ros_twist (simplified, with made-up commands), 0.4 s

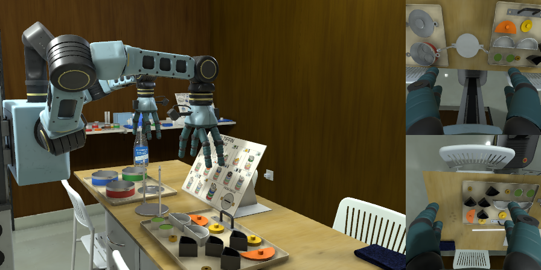R 350 -469 321, 0 0 -100, 0 100 0, 112, tips 19 -66 131, 19 66 131, -19 66 131, -19 -66 131. L 408 -8 315, 0 0 -100, 0 -100 0, 112, tips 19 66 131, 19 -66 131, -19 -66 131, -19 66 131. Base. Camera -151 -1255 524, 54 83 -16, 84 -54 1

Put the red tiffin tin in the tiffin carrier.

right_twist: {linear: {x: 0.002, y: -0.005, z: -0.003}, angular: {x: 0.00, y: 0.00, z: 0.00}}
right_gripper: {position: 0.112}
right_thumb: {thumb_x: 0.000, thumb_y: 0.000, thumb_z: 0.000}
right_index: {index_x: 0.000, index_y: 0.000, index_z: 0.000}
right_middle: {middle_x: 0.000, middle_y: 0.000, middle_z: 0.000}
right_ring: {ring_x: 0.000, ring_y: 0.000, ring_z: 0.000}
left_twist: {linear: {x: 0.004, y: -0.004, z: -0.001}, angular: {x: 0.00, y: 0.00, z: 0.00}}
left_gripper: {position: 0.112}
left_thumb: {thumb_x: 0.000, thumb_y: 0.000, thumb_z: 0.000}
left_index: {index_x: 0.000, index_y: 0.000, index_z: 0.000}
left_middle: {middle_x: 0.000, middle_y: 0.000, middle_z: 0.000}
left_ring: {ring_x: 0.000, ring_y: 0.000, ring_z: 0.000}
cmd_vel: {linear: {x: 0.043, y: 0.000}, angular: {z: 0.000}}
